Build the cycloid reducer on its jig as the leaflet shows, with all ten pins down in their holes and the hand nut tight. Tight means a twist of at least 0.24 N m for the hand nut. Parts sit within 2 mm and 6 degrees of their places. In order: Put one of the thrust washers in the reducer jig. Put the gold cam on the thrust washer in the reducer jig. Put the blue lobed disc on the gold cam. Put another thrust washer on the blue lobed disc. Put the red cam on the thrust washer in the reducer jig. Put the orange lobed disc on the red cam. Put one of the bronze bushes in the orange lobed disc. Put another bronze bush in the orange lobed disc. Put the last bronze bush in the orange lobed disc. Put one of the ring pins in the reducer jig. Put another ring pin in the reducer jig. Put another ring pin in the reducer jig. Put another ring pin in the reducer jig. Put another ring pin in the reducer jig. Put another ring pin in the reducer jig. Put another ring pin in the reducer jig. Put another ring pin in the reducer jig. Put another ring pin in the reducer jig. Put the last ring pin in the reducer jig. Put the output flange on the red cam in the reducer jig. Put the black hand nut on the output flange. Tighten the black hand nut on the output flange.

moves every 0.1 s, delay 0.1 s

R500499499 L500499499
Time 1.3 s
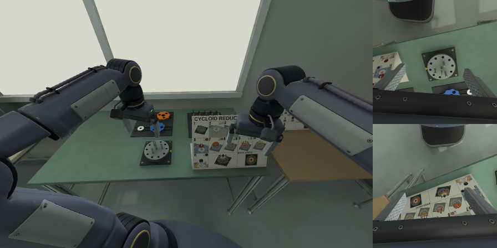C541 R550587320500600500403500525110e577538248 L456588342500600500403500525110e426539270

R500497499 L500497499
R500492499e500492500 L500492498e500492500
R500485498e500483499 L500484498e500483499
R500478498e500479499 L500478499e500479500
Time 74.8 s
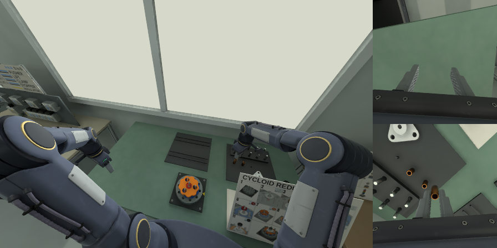C541 R572660363500600500418500443015e580560296 L397649338500600500413500549059e427541284

R449500490500502500500
R451500485
R452499481500501500500
R453499476500502501500 L501499498
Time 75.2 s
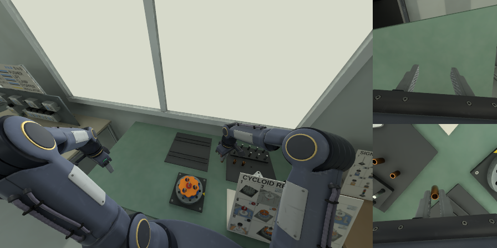C541 R550660359501600500417500445015e570557297 L397649338500600500413500549059e427541284

R456499473
R459499469500501500500
R461500465500501500500
R465500463500502500500
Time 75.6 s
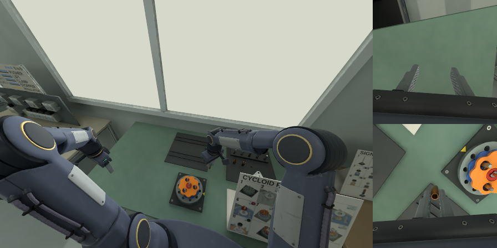C541 R530660348500600500415500447015e561553294 L397649338500600500413500549059e427541284

R468499462
R472499463500501501500
R479499470
R486499478
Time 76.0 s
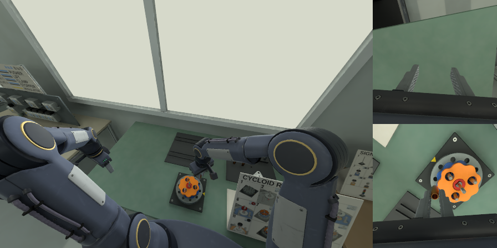C541 R515660330500600501414500449015e553547287 L397649338500600500413500549059e427541284

R492500486500501500500
R496500493
hold
hold
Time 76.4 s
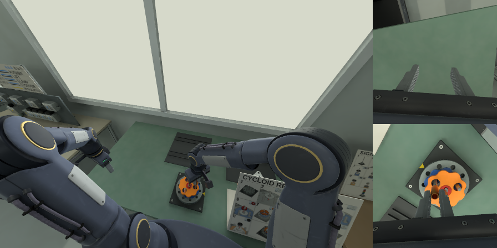C541 R511660326500600501414500450015e551547286 L397649338500600500413500549059e427541284

hold
R501504498
R501508498500499500500
R501511498
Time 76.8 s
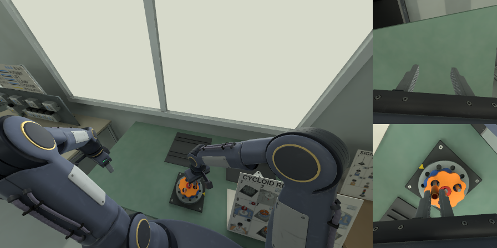C541 R511661325500600500414500449015e551547286 L397649338500600500413500549059e427541284

R501513499
R501513499
R501512499
R501511499
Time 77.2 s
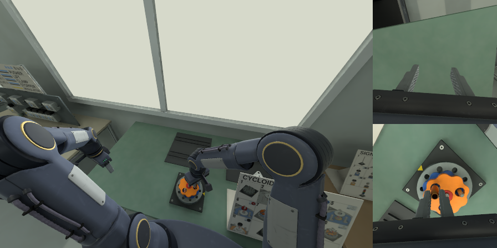C541 R511667325500600500414500449015e549549289 L397649338500600500413500549059e427541284

R501512499
R501512499
R500511499
R500508499
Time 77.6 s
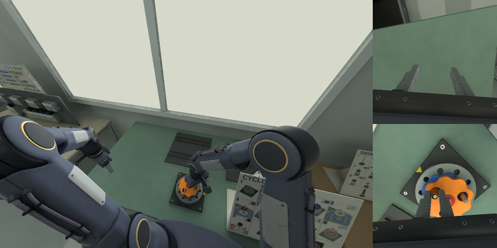C541 R511673325500600500414500449015e546551292 L397649338500600500413500549059e427541284

R500506499
R501504499
hold
hold
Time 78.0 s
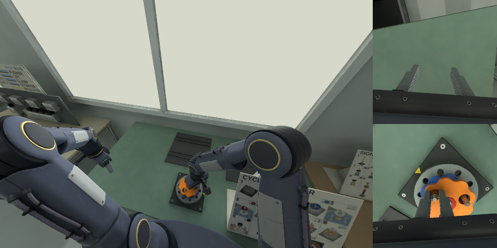C541 R511675326500600500414500449015e545553294 L397649338500600500413500549059e427541284

R501500499500500500510
R501500499500500500509
hold
hold
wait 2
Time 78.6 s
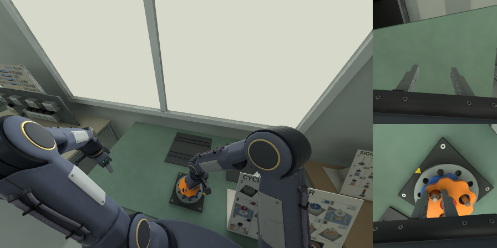C541 R511675326500600500414500449024e545553294 L397649338500600500413500549059e427541284

R501495498
R501488498
R500480499
R500472499
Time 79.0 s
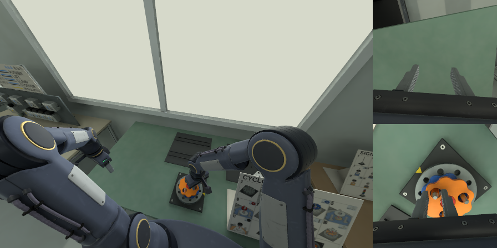C541 R511672325500600500414500449024e546552293 L397649338500600500413500549059e427541284

R502471501
R506474504
R511484509500501500508
R516494515
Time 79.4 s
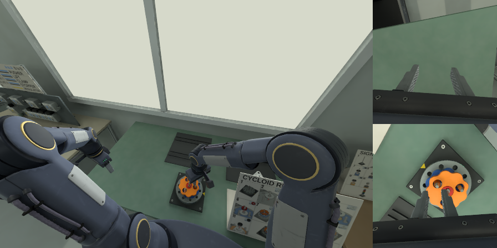C541 R513660327500600501414500449024e551547287 L397649338500600500413500549059e427541284

R522502522
R528506528
R532508532500501500500
R535508536
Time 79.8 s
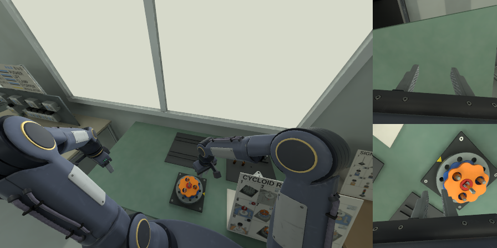C541 R523662338500600500414500450027e556549290 L397649338500600500413500549059e427541284

R536508536
R538508534501501500500
R541509533
R543509529500501500500
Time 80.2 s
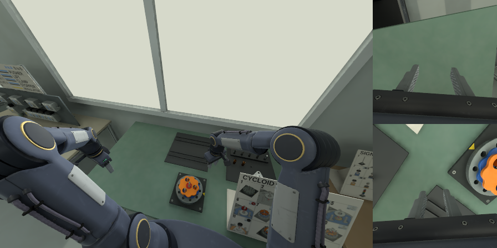C541 R539665354500600500413500451032e563556297 L397649338500600500413500549059e427541284

R545508525500501500500
R547508521
R548509517501501500500
R550510512
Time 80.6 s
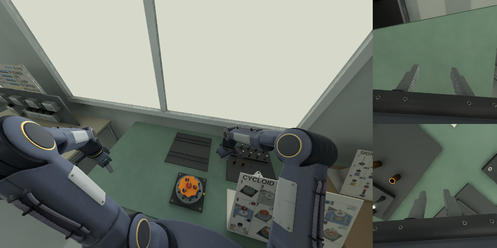C541 R558670364500600500412500452032e572563302 L397649338500600500413500549059e427541283

R552509508500501500500
R552508503500501500500
R547507500501501499500
R541506498501501499500
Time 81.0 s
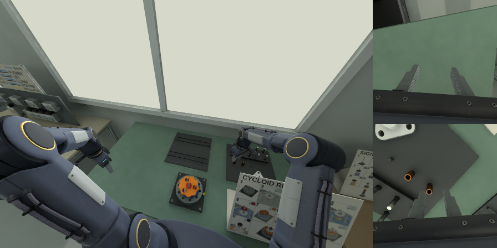C541 R582674368500600500412500453032e584570303 L397648338500600500413500549059e427541283

R532505498
R522503498500501500500
R512501499
hold
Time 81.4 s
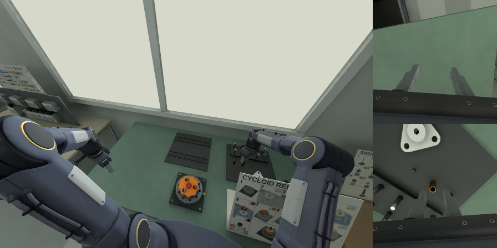C541 R592676367500600500411500454032e588572303 L397648338500600500413500549059e426541283

hold
hold
R500505499
R500511499
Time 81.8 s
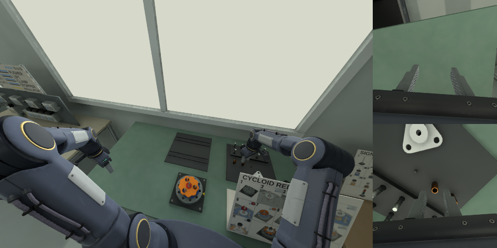C541 R593677367500600500411500454032e589573303 L397648338500600500413500549059e427541284

R500514499
R500512499
R500506499
hold
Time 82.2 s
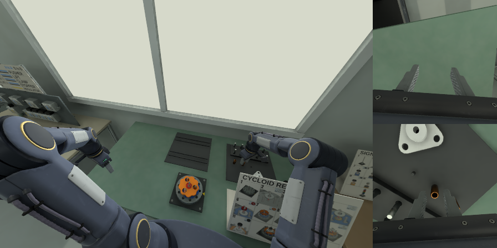C541 R593682367500600500411500454032e589576305 L397649338500600500413500549059e427541283

hold
R500499499500500500468
hold
hold
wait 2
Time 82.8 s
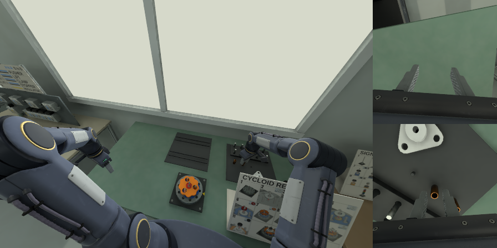C541 R593682367500600500411500454021e589576305 L397648338500600500413500549059e427541283

hold
R501500499
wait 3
R500493499
R500484499
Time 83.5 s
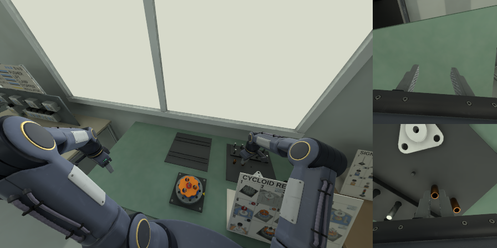C541 R593682367500600500411500454015e589576305 L397649338500600500413500549059e427541284

R498472498
R494465497
R484462495500499500500
R473464492
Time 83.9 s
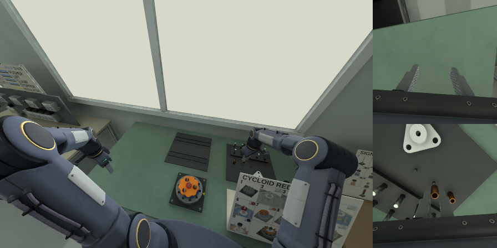C541 R591669367500600500411500454015e587567299 L397648338500600500413500549059e427541283

R462473490
R456485488500499500500
R451494486
R451498485e484491498
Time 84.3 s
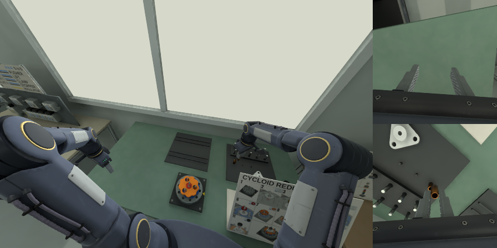C541 R576660363500600500412501453015e581560296 L397649338500600500413500549059e427541284

R449499484500499501500
R451499484
R449500482500499500500
R450500481
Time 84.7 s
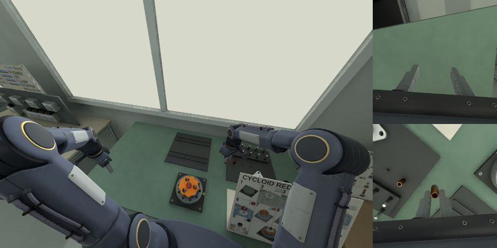C541 R555659357500600501412500452015e573556295 L397649338500600500413500549059e427541284

R451500481500499500500
R452499480
R453499480500499501500
R452500480
